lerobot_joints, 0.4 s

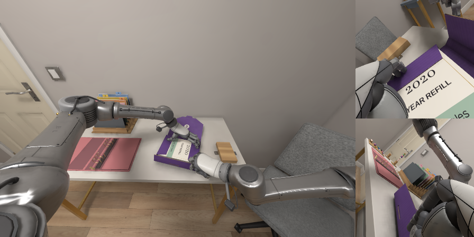R joints 69 55 -104 132 -29 -32 90, 451 29 67, 33 40 -85, 24 84 49, 0, tips 23 48 87, 19 52 135, 7 47 80, -10 43 72. L joints 75 54 -82 100 110 -45 -43, 620 113 13, 1 0 -100, 3 100 0, 104, tips 6 40 114, 25 -142 112, 7 -143 112, -11 -143 108. Torso joints 641. Base. Camera 140 21 556, 79 19 -58, 24 -97 0
{"right_j1.pos": 69.5, "right_j2.pos": 54.5, "right_j3.pos": -104.1, "right_j4.pos": 131.5, "right_j5.pos": -29.2, "right_j6.pos": -32.5, "right_j7.pos": 89.9, "right_grip.pos": 0, "right_thumb_x.pos": 22.5, "right_thumb_y.pos": 48.1, "right_thumb_z.pos": 86.9, "right_index_x.pos": 18.5, "right_index_y.pos": 51.9, "right_index_z.pos": 134.6, "right_middle_x.pos": 6.8, "right_middle_y.pos": 46.8, "right_middle_z.pos": 80.2, "right_ring_x.pos": -10.4, "right_ring_y.pos": 43.1, "right_ring_z.pos": 71.5, "left_j1.pos": 74.9, "left_j2.pos": 54.0, "left_j3.pos": -81.9, "left_j4.pos": 100.4, "left_j5.pos": 110.2, "left_j6.pos": -45.4, "left_j7.pos": -42.6, "left_grip.pos": 100, "left_thumb_x.pos": 5.7, "left_thumb_y.pos": 39.5, "left_thumb_z.pos": 114.4, "left_index_x.pos": 25.0, "left_index_y.pos": -142.1, "left_index_z.pos": 111.9, "left_middle_x.pos": 6.7, "left_middle_y.pos": -142.7, "left_middle_z.pos": 112.2, "left_ring_x.pos": -11.2, "left_ring_y.pos": -143.1, "left_ring_z.pos": 108.3, "t1.pos": 640.6, "forward.pos": 0.0, "left.pos": 0.0, "turn_left.pos": 0.0}

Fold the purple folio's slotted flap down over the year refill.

{"right_j1.pos": 44.3, "right_j2.pos": 52.7, "right_j3.pos": -74.9, "right_j4.pos": 116.0, "right_j5.pos": -51.2, "right_j6.pos": -1.1, "right_j7.pos": 91.9, "right_grip.pos": 0, "right_thumb_x.pos": 22.3, "right_thumb_y.pos": 48.5, "right_thumb_z.pos": 87.1, "right_index_x.pos": 18.2, "right_index_y.pos": 51.7, "right_index_z.pos": 134.7, "right_middle_x.pos": 6.8, "right_middle_y.pos": 46.6, "right_middle_z.pos": 80.3, "right_ring_x.pos": -10.4, "right_ring_y.pos": 43.1, "right_ring_z.pos": 71.4, "left_j1.pos": 74.9, "left_j2.pos": 53.4, "left_j3.pos": -82.4, "left_j4.pos": 99.9, "left_j5.pos": 109.9, "left_j6.pos": -45.6, "left_j7.pos": -42.3, "left_grip.pos": 100, "left_thumb_x.pos": 5.7, "left_thumb_y.pos": 38.5, "left_thumb_z.pos": 115.4, "left_index_x.pos": 24.3, "left_index_y.pos": -142.1, "left_index_z.pos": 112.0, "left_middle_x.pos": 5.5, "left_middle_y.pos": -138.0, "left_middle_z.pos": 115.9, "left_ring_x.pos": -11.0, "left_ring_y.pos": -142.8, "left_ring_z.pos": 108.2, "t1.pos": 640.1, "forward.pos": 0.0, "left.pos": 0.0, "turn_left.pos": 0.0}
